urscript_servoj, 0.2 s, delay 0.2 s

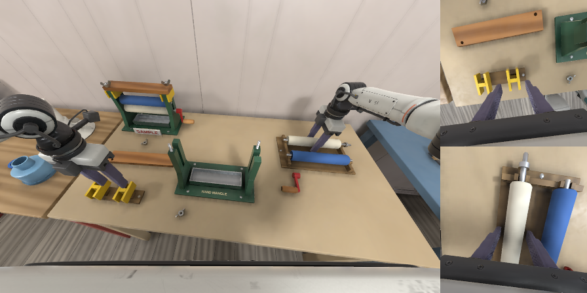R joints 84 38 -108 41 -77 72 -81, 591 -426 28, 0 0 -100, -99 11 0, 63. L joints 115 77 -123 126 -91 80 -139, 349 336 123, 0 0 -100, -11 -99 0, 58. Torso joints 344. Base. Camera 146 0 548, 63 0 -77, 0 -100 0
servoj([1.4604, 0.6633, -1.8772, 0.7202, -1.3388, 1.2617, -1.4222]) # right
rq_move(130) # right
servoj([2.0006, 1.3412, -2.1420, 2.1906, -1.5800, 1.3928, -2.4280]) # left
rq_move(139) # left
set_torso([0.344])
set_base([0.000, 0.000, 0.0000])

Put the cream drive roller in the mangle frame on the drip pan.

servoj([1.4820, 0.6777, -1.8779, 0.7485, -1.3451, 1.2742, -1.4086]) # right
rq_move(190) # right
servoj([2.0013, 1.3445, -2.1420, 2.1926, -1.5811, 1.3934, -2.4287]) # left
set_base([0.000, 0.000, 0.0002])
